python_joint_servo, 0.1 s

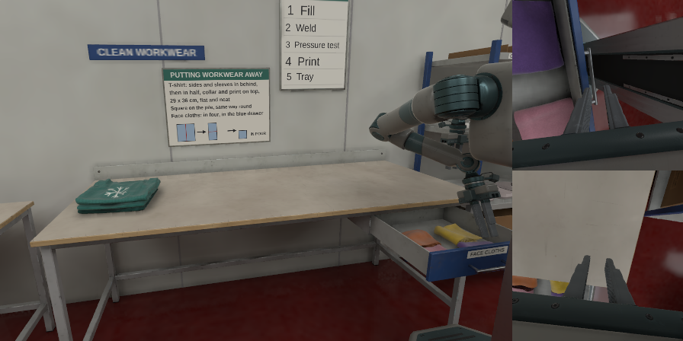R joints 80 47 -91 118 80 -86 71, 527 -226 917, 0 1 -100, 0 -100 -1, 29. L joints 75 -4 -131 133 70 -50 51, 100 -2 786, -48 0 -87, -87 -4 48, 23. Torso joints 744. Base. Camera -725 997 1285, 95 -19 -24, -20 -98 -2
right.servo_j([1.401, 0.825, -1.582, 2.053, 1.400, -1.496, 1.232])
right.gripper.move(0.029)
left.servo_j([1.314, -0.062, -2.293, 2.318, 1.214, -0.870, 0.890])
left.gripper.move(0.023)
torso.move(0.744)
base.move(0.000, 0.000, 0.000)

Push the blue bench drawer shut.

left.servo_j([1.221, -0.113, -2.321, 2.338, 1.071, -0.952, 1.002])
